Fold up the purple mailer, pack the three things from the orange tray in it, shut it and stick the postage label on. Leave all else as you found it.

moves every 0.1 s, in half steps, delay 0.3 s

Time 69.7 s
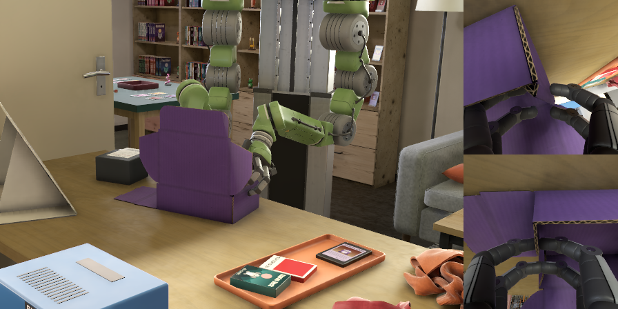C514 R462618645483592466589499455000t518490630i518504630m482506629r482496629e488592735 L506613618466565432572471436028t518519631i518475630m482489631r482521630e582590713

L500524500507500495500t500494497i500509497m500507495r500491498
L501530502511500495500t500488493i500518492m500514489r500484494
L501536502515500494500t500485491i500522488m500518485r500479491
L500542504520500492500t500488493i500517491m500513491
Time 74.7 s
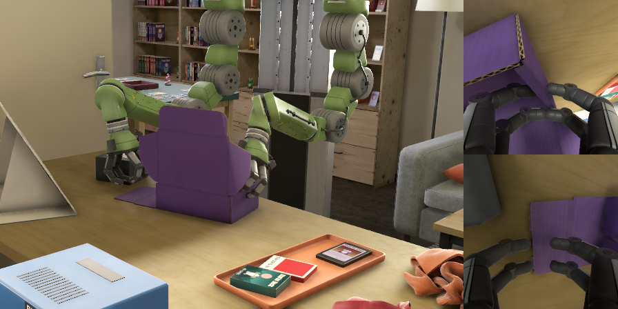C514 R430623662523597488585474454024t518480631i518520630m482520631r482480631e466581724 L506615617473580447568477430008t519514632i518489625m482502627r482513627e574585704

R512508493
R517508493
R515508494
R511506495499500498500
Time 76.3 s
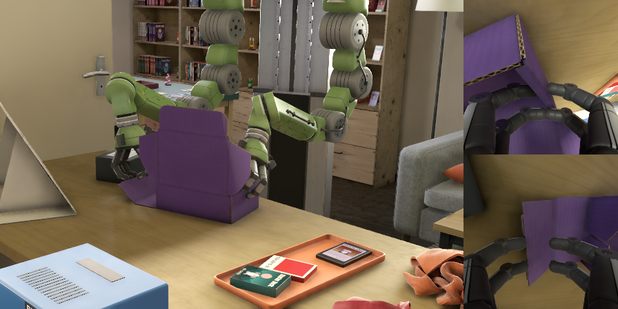C514 R437616658520597489586477454027t519475630i518518630m482518630r482475630e469580723 L506615617473580447567477430008t519514632i518490625m482502627r482513627e573586704

R540516481503500501500t500500503i500498499m500498499r500502502
R529526486506500508500t500500503i500498499m500497499r500502502
R517530493508500514500m500498499 L499522503
R506524500506500510500t500497503i500501500m500501500r500496504
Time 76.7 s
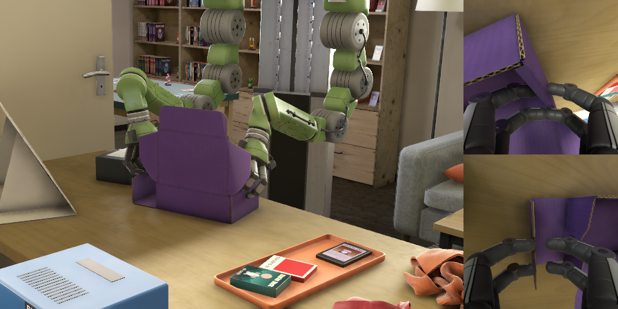C514 R446613653520597489586477455012t519486625i518514628m482514628r482486625e472578721 L506615617472580447568477430008t519514632i518490625m482502627r482513627e573586704

Rt500494503i500508503m500508503r500491505
R500502500r500490505
Rr500491504
Ri500502501
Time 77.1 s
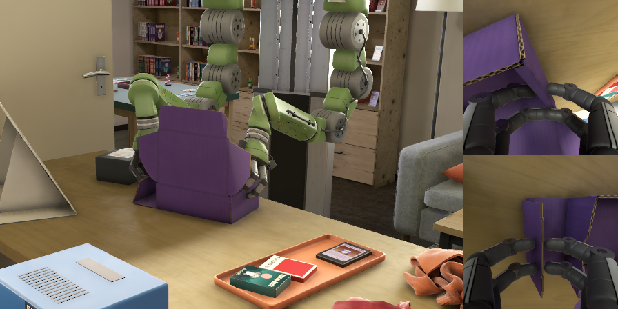C514 R449617652512599493587486454012t519485628i518513628m482513628r482486627e475581720 L506615617472580447568477430008t519514632i518490625m482502627r482513627e574586704

Rr500501500
R499502498501500502500t500503500i500495500m500495500r500506499
R496502500t500502500
R494502502503500503500t500501500i500495500m500495500r500506499
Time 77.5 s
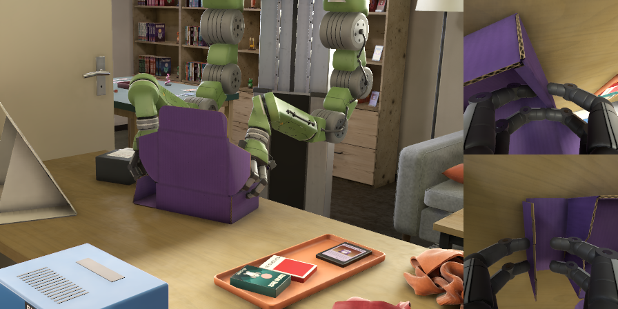C514 R449617652512599493587486454025t519479631i518520631m482520631r482476632e475581721 L506615617472580447568477430008t519514632i518490625m482502627r482513627e574586704

R493502503504500505500i500495500m500495500r500501499
R493502503i500495500m500495500e503490503 Le500506500
R493502503502500504500i500495500m500495500
R493502503502500506500i500495500m500495500
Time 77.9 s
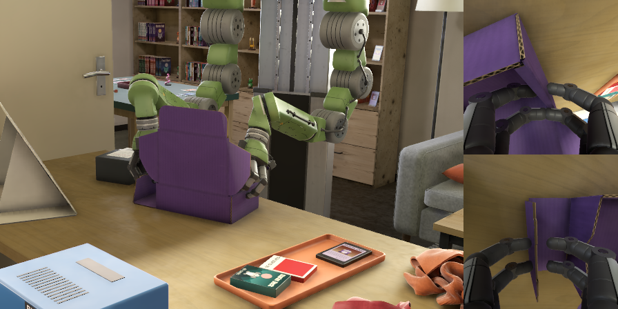C514 R448618653511599494588488453019t519481631i518515631m482515631r482482631e475580720 L506615617472580447568477430008t519514632i518490625m482502627r482513627e574586704

R493504503502500506500i500495500m500495500
R493500503502500506500i500495500m500495500
R493496503502500506500t500504499i500497498m500497498r500503499
R496486502505500507500t500511495i500489492m500489492r500514493
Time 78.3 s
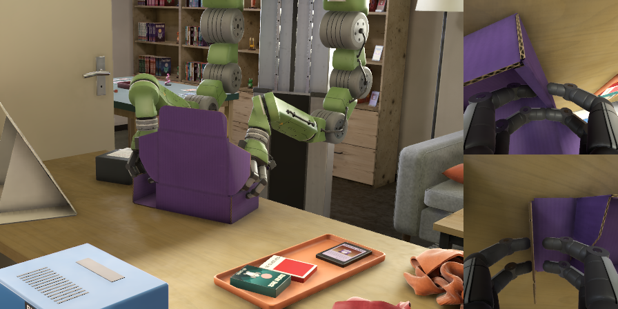C514 R446618653507600496588492453013t519480631i518509631m482509631r482481631e475579721 L506615617472580447568477430008t519514632i518490625m482502627r482513627e573586704

R503470497506500508500t500517491i500482485m500481485r500523487
R510458494503500507500t500516489i500480483m500480483r500523484
R516454491t500512492i500482486m500482486r500520487
R521456489501500502500
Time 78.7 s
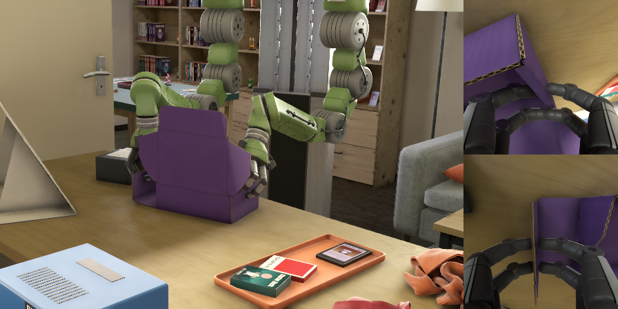C514 R445616654503600498588497453000t519487629i518502627m482502627r482486628e476578720 L506615617472580447568477430008t519514632i518490625m482502627r482513627e573586704

R528462484
R534468482
R537474480
R541478479
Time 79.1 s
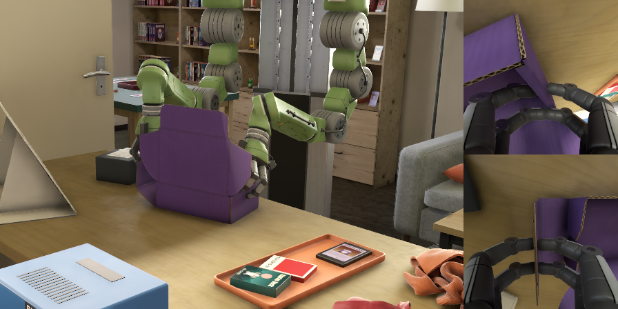C514 R449607652500600499588500453000t519487628i518502627m482502627r482487628e477572719 L506615617472580447568477430008t519514632i518490625m482502627r482513627e573586704

R543484478
R543488478
R543492478
R537498480
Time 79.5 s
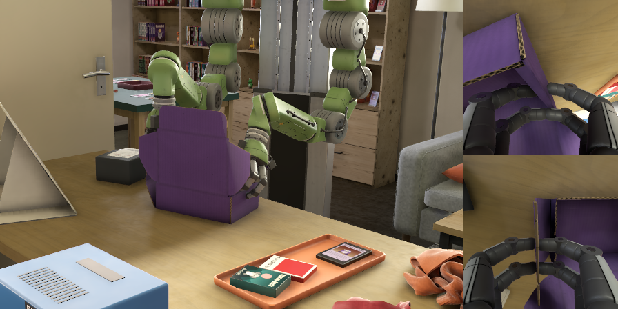C514 R456602648499600500588500453000t519487628i518502627m482502627r482487628e479568716 L505615617472580447567477430008t519514632i518490625m482502627r482513627e573586704

R521500489
hold
hold
R498500501498498496500t499511493i500484487m500484487r500518489
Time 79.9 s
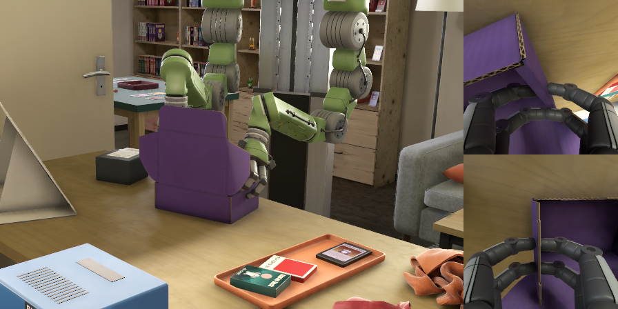C514 R464601644499600500588501453000t519487628i518503628m482502628r482487628e482566713 L505615617472580447567477430008t519514632i518490625m482502627r482513627e573586704

R494500502498498494500t500505497i500492495m500493495r500508496
R493500503498500494500t500499500i500499500m500500501r500501500e494494507 Le500504500
R489498505498500494500t500498500i500501500m500501500r500499500e492494508
R484498509498500494500t500498500i500502500m500502500r500499500e491496510
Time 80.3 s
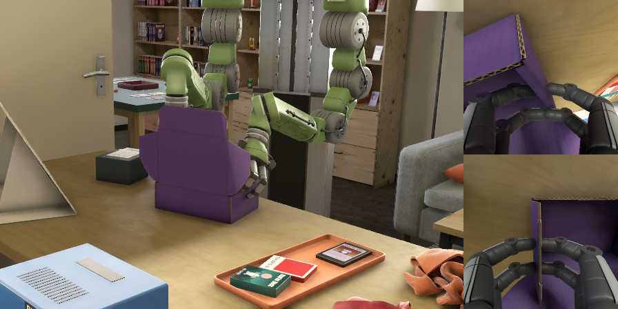C514 R464600644500600500588500453000t519488628i518503628m482502628r482487628e482566713 L505615617472580447567477430008t519514632i518490625m482502627r482513627e573586704

R473496513495500493500t500498500i500502499m500502499r500498500
R450490525492500486500t500496500i500505500m500505500r500496500
R427488537489500479500t500490501i500517501m500517501r500488500
R413488545487500473500t500488502i500520502m500520502r500487501
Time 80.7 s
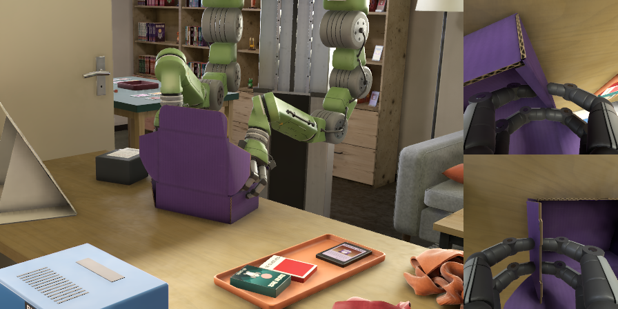C514 R461600645503600498588496453003t519485629i518504628m482504628r482484629e480565715 L505615617472580447567477430008t519514632i518490625m482502627r482513627e573586704

R407494547486500471500
R419512540486500471500t499497501i500509501m500509501r500496501
R437530531487500475500t499501500r500501501
R466548516490500480500r500503501
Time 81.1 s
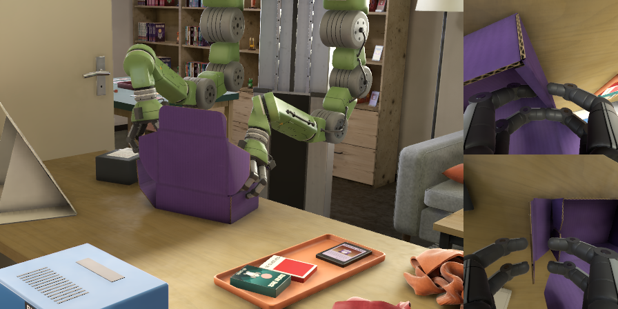C514 R446597653519597489586478454030t519475630i518520630m482519630r482474629e474565720 L505615617472580447567477430008t519514632i518490625m482502627r482513627e573586704

R493556503495500487500t500501500
R521546489498500494500m500501500
R541528479499500498500
R552510474
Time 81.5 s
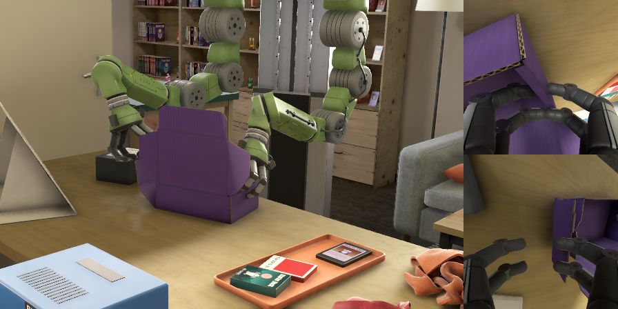C514 R436604659536591481581459457036t518474630i518526630m482525630r482473631e465568723 L505615617472580447567477430008t519514632i518490625m482502627r482513627e573586704

R556496472m500501501
R556492472
R554494473
R551500472
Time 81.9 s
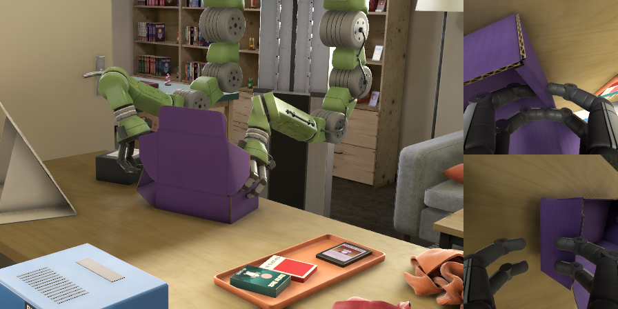C514 R444609654537591480580458458036t519474631i518526630m482526630r482474631e467575723 L505615617472580447567477430008t519514632i518490625m482502627r482513627e573586704

R549506473
R546514474m500499500
R545520477
R534530482503500507500
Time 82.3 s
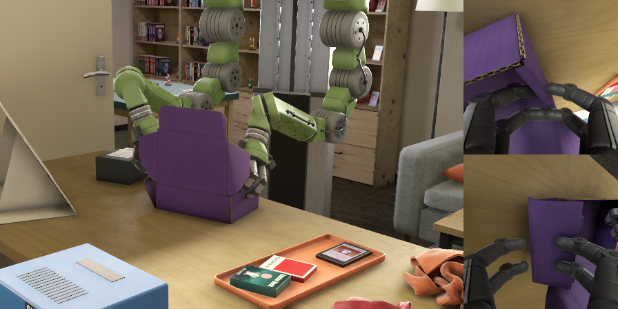C514 R455608649537591480580458457036t519474631i518526630m482527631r482474631e471577722 L505615617472580447567477430008t519514632i518490625m482502627r482513627e573586704

R521536489510500518500
R509534496513500527500
R500528500514500529500i500500501
R498518501510500520500
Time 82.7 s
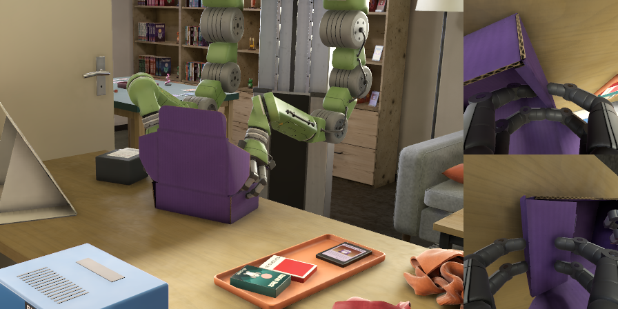C514 R463613644534592482582462457036t519474631i518526630m482526631r482474631e475580720 L505615617472580447567477430008t519514632i518490625m482502627r482513627e573586704

R498508501504500509500
hold
Re504462509
hold
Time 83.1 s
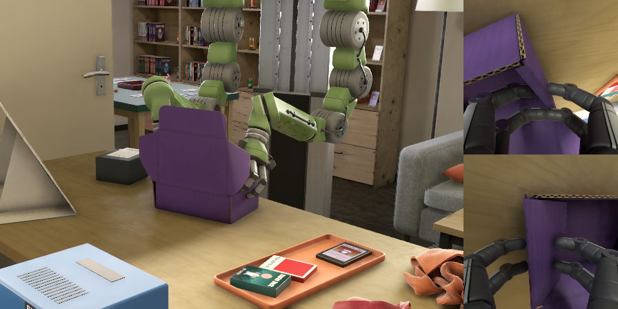C514 R463617644519598490586479454036t519474631i518526630m482526631r482474631e478580719 L505615617472580447567477430008t519514632i518490625m482502627r482513627e573586704

hold
R494508502495502513500t500503500i500500501r500503500
R491512504491504525500t500505500r500505500
R491514504489504531500r500505500
R490512502490504528500t500503500i500499500r500505500
R492514501497504523500t500502500r500505500
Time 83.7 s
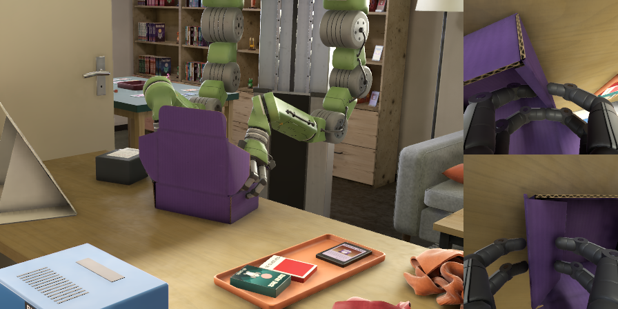C514 R463618644515598488587481454037t519475631i518527630m482526631r482475631e479581720 L505615617472580447567477430008t519514632i518490625m482502627r482513627e573586704

R493514503502502516500r500505500
R496512502t500502500i500499500r500505500
R496510502502500504500t500502500i500499500r500505500
R496510502t500502500i500499500r500505500
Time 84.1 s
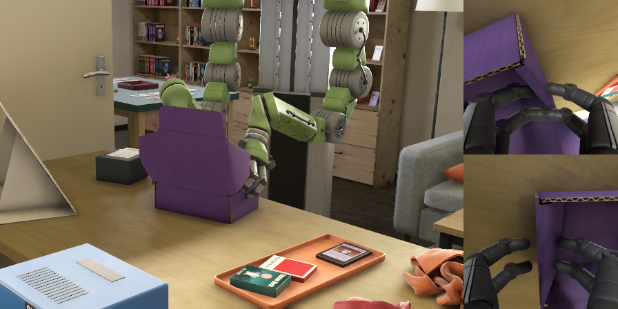C514 R461620645496598483588496452033t519479631i518528631m482526631r482481631e484585725 L505615617472580447567477430008t519514632i518490625m482502627r482513627e573586704

Rt500502500r500505500
R498508501t500502500i500499500r500505500
Rt500502500r500505500
R500508500m500499500r500505500
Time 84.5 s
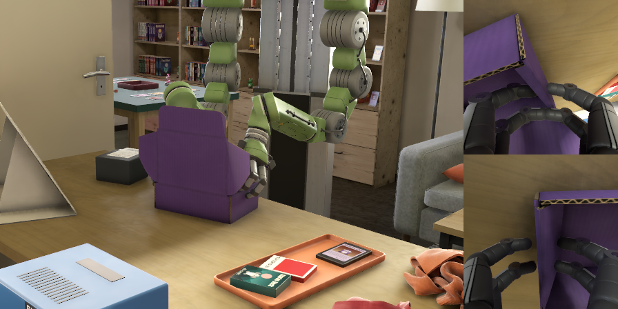C514 R460622645491598484588500452032t519482631i518529631m482527631r482486631e484585725 L505615617472580447567477430008t519514632i518489625m482502627r482513627e573586704

Rt500502500i500499500r500500499
R500508500t500502500m500499500
R500510500t500502500
R498512501t500502500m500499500
